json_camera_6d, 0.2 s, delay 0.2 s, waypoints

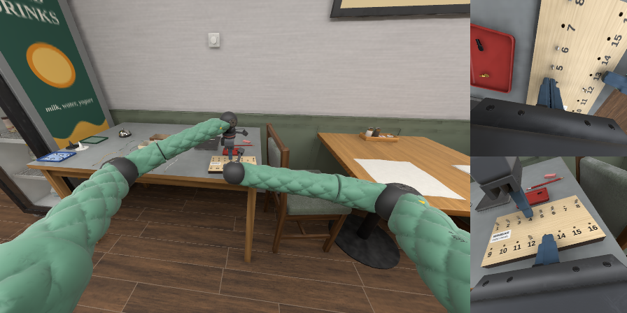R 11 56 803, 6 -2 100, 100 4 -6, 0. L -26 3 894, 3 87 50, -2 50 -87, 0. Camera 480, 0 -87 -50
{"right": {"position": [0.011, 0.056, 0.803], "rotation": [0.037, -0.999, -0.023, 0.997, 0.038, -0.062], "gripper": 0.000}, "left": {"position": [-0.026, 0.003, 0.894], "rotation": [0.999, -0.018, -0.028, -0.015, 0.501, -0.865], "gripper": 0.000}}

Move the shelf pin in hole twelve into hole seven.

{"right": {"position": [0.011, 0.065, 0.809], "rotation": [0.036, -0.999, 0.002, 0.997, 0.035, -0.065], "gripper": 0.000}, "left": {"position": [-0.026, 0.000, 0.892], "rotation": [0.999, -0.032, -0.028, -0.008, 0.496, -0.868], "gripper": 0.018}}
